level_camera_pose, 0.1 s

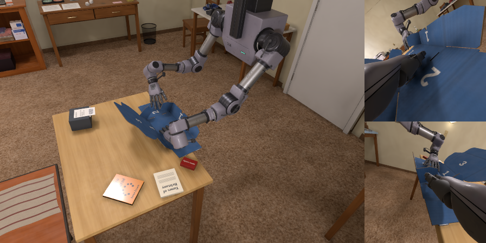R -115 935 1318, 30 95 -11, 8 -14 -99, 30, tips 55 104 74, 30 143 97, 5 154 101, -20 145 97, -44 121 87. L -33 979 988, -9 97 23, 30 25 -92, 29, tips 55 -104 74, 30 -143 98, 5 -154 101, -20 -144 99, -44 -122 85. Base. Camera 1702, 1 64 77, 100 -2 0
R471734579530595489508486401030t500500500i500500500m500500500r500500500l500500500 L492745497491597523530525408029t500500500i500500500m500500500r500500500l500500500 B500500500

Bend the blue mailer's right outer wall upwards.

R473737587517596478496478403030t501500500r500501500l500501498 L494749496495599515532516406015i499512511m500529523r501505505
